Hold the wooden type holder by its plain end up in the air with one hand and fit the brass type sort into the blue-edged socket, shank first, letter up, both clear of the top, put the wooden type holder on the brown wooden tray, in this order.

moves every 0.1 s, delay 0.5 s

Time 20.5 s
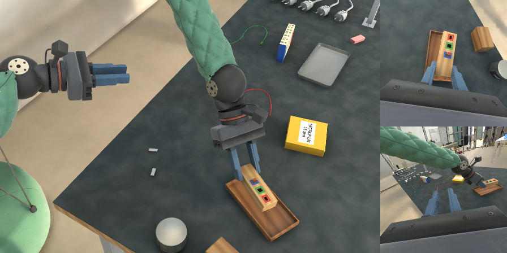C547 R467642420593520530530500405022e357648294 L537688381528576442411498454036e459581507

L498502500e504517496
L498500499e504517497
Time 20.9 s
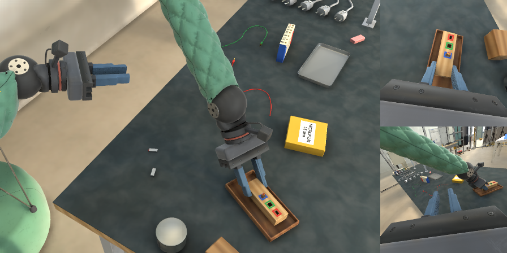C547 R467642420593520530530500405022e357648294 L541697378534576445415499447036e458579491

R499499500
hold
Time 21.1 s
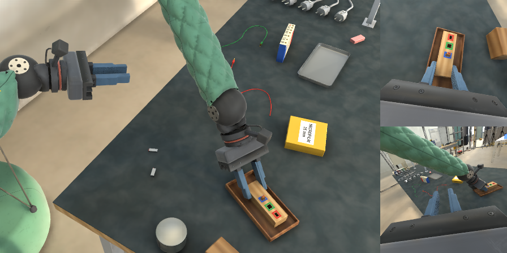C547 R467642420593520530530500405022e357647294 L541699378534576445415499447036e458580490

hold
hold
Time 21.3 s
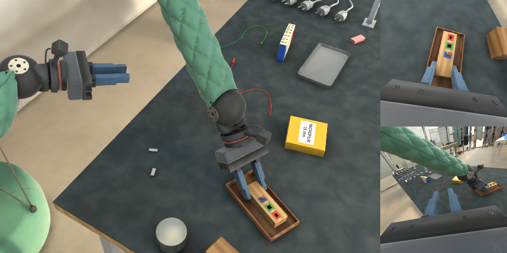C547 R467642420593520530530500405022e357648294 L541699378534576445415500447036e458580490

L498499500501500500510
hold
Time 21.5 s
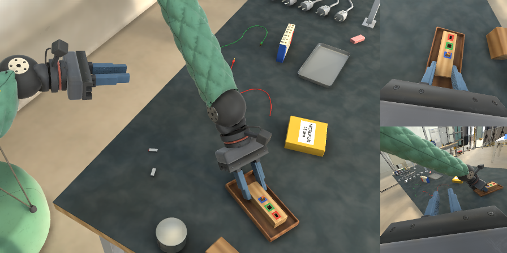C547 R467642420593520530530500405022e358648294 L541699378534576444415499447036e458581490

hold
L498498499
L498497499
hold
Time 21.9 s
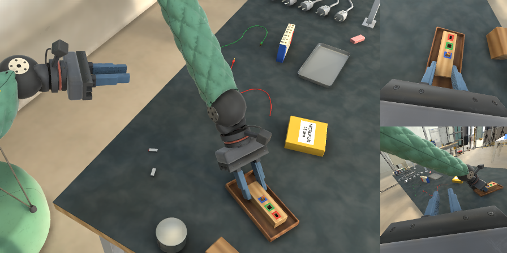C547 R467642420593520530530500405022e357648294 L541699378534576444415499448036e458581490

hold
hold
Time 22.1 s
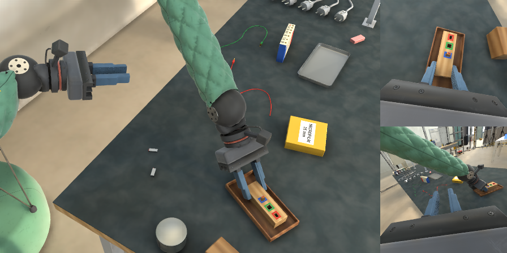C547 R467642420593520530530500405022e357648294 L541699378534576445415500448042e458581490

hold
L498491500
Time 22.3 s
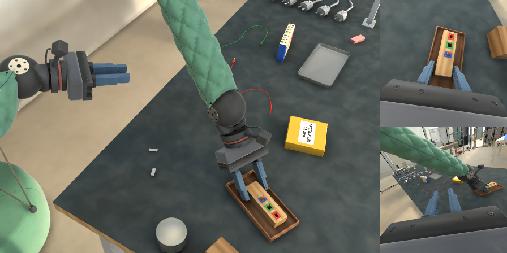C547 R467642420593520530530500405022e358648294 L541699378534576445415500447046e458581490

L498483501
L496470505
L493461509499501500500
